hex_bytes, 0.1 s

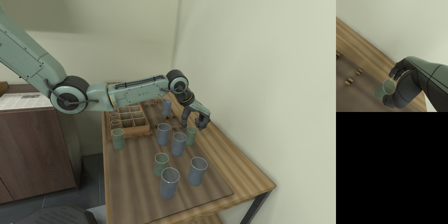R 157 425 615, 0 100 0, 93 0 36, 57, tips 19 18 149, 31 93 150, 8 94 150, -13 48 80. Base. Camera 1331, 5 50 86, 99 -10 0

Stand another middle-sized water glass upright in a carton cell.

7FF80283780080080093F8018188018007E58008007EE800800800800800800800
